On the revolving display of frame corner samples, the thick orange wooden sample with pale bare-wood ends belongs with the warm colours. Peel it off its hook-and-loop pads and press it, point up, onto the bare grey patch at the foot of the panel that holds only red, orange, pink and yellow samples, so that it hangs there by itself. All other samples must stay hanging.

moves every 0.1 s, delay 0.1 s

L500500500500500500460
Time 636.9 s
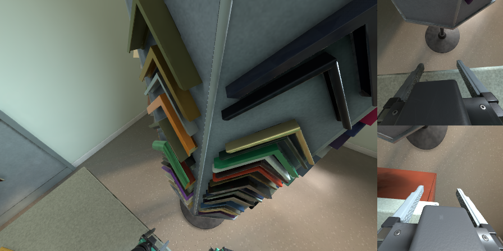C546 R538728249500600500583500445080e528623207 L468727271527588540583500444080e425635206

L501494506503500500460
L501485514509499500460
L503474525515499500464
L504466533520498499500
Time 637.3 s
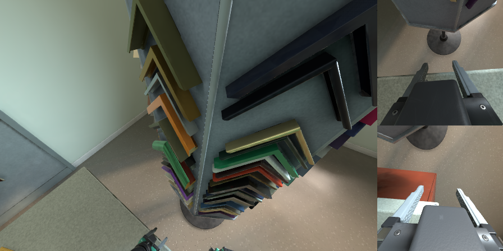C546 R538728249500600500583500445080e528623207 L468723274526584547584505445044e424635205

L506459539523498498500
L505456542525499497500
L504453542525500496500
L502451542525500496500
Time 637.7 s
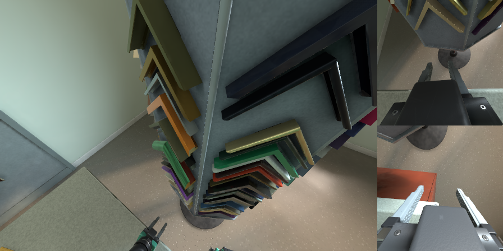C546 R538728249500600500583500445080e528623207 L470711286527571565585515449037e422634204

L501448540525501495500
L499445539525501495500
L497441536524502495500
L496436534524503494500
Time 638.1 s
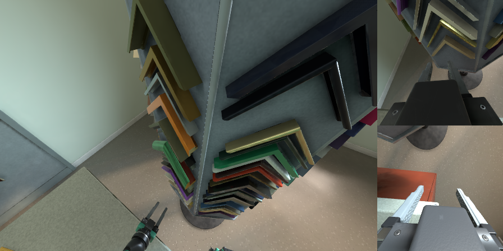C546 R538728249500600500583500445080e528623207 L470691301532545583585525454037e424634202

L494432531524505494500
L494429528523507494500
L493426524522508495500
L493425520520509495500
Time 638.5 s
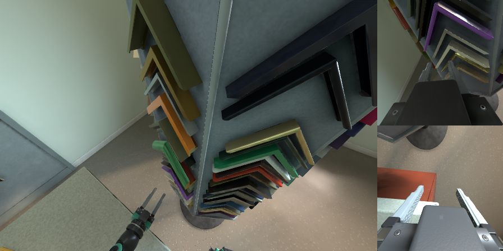C546 R538728249500600500583500445080e528623207 L469668310540519590584531456037e429634200

L494425516518510496500
L494424514517510497500
L495424512515511498500
L495425510514512499500
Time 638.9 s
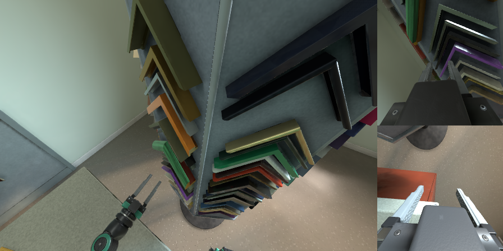C546 R538728249500600500583500445080e528623207 L467643315551500586580537453037e434635201

L495426509513512501500
L495428507511512502500
L496428506510512504500
L497429505509512505500
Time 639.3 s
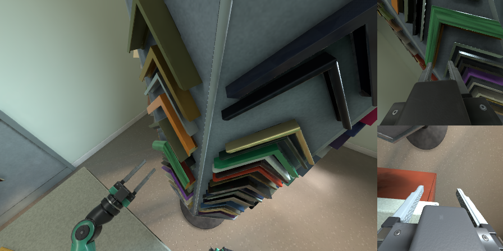C546 R538728249500600500583500445080e528623207 L466622317561491579573544448037e436636208

L499429504508511507500
L500430504507510508500
L501430503506509510500
L502430502506508511500
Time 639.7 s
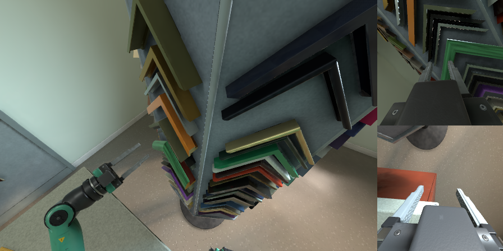C546 R538728249500600500583500445080e528623207 L466595319573491568560556443037e432636229

L503430501505506511500
L505430499505504511500
L504436499505501511500
L503445498504499509500
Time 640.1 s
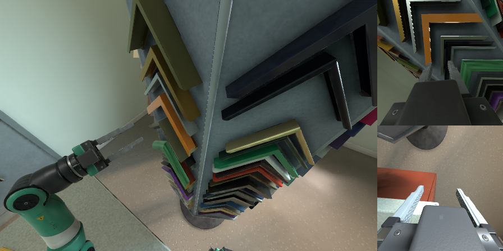C546 R538728249500600500583500445080e528623207 L467575319577496564550565443037e426631248

L501461499503498506500
L501478499
hold
hold
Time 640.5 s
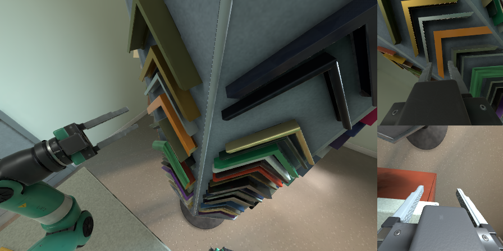C546 R538728249500600500583500445080e528623207 L467562319576500565546570446037e422621265

hold
L502499502
L515496509
L529493518
L537494524
